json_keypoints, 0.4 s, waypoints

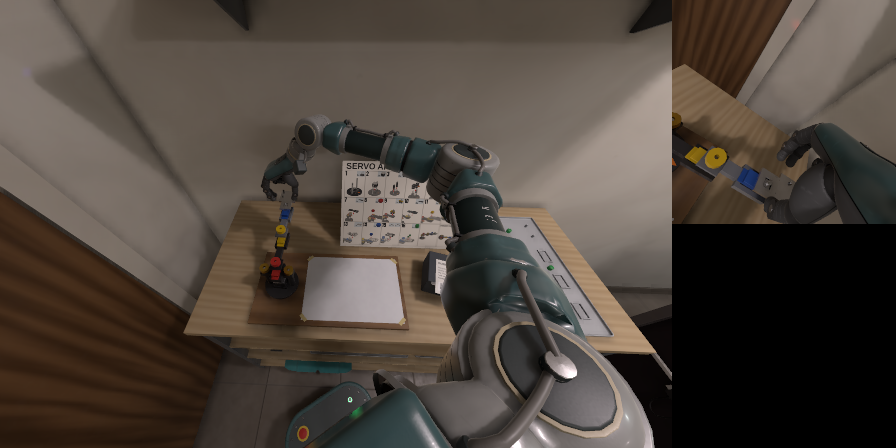R 624 -143 230, 0 0 -100, 56 83 0, 44, tips 15 17 125, 23 77 125, 6 77 125, -10 40 66, -22 39 59. Base. Head -29 50. Camera 122 -42 685, 56 -31 -77, -49 -87 0
{"arm": {"points": [623.9, -142.7, 349.6, 606.3, -169.4, 229.5, 642.0, -115.8, 229.6], "thumb": [15.0, 17.3, 124.6], "index": [23.2, 76.7, 125.3], "middle": [6.3, 76.8, 125.0], "ring": [-10.0, 39.9, 65.8], "little": [-21.9, 39.1, 59.1]}, "base": [0.0, 0.0, 0.000], "head": [-0.507, 0.871]}

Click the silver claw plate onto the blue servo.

{"arm": {"points": [623.7, -142.7, 343.5, 612.8, -159.3, 223.5, 635.1, -125.9, 223.5], "thumb": [15.1, 30.8, 124.6], "index": [23.6, 63.3, 125.3], "middle": [6.3, 63.6, 125.1], "ring": [-10.0, 40.0, 66.0], "little": [-21.8, 39.0, 59.2]}, "base": [-0.1, 0.1, 0.000], "head": [-0.506, 0.872]}
